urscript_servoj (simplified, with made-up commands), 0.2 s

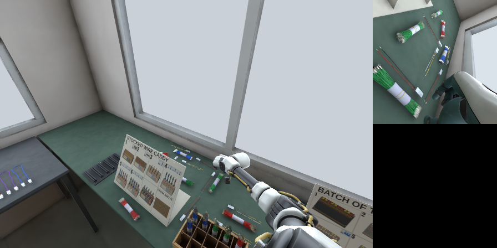R joints 4 48 67 52 -36 -42, 430 -636 854, 10 -40 -91, 97 25 0, 19, tips 15 23 125, 15 71 126, 7 44 74, -10 41 66, -21 40 60. Torso joints 448. Base. Head -40 32. Camera 59 -64 1573, 65 -55 -53, -64 -76 0
servoj([0.0736, 0.8360, 1.1715, 0.9124, -0.6203, -0.7282])
rq_move(203)
set_thumb([0.015, 0.023, 0.125])
set_index([0.015, 0.071, 0.126])
set_middle([0.007, 0.044, 0.074])
set_ring([-0.010, 0.041, 0.066])
set_little([-0.021, 0.040, 0.060])
set_torso([0.448])
set_base([0.000, 0.000, 0.0000])
set_head([-0.7002, 0.5513])

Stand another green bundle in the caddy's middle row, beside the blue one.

servoj([0.1137, 0.8148, 1.1060, 0.9392, -0.6113, -0.7995])
set_index([0.015, 0.070, 0.126])
set_base([0.000, 0.000, 0.0002])
set_head([-0.6982, 0.5512])
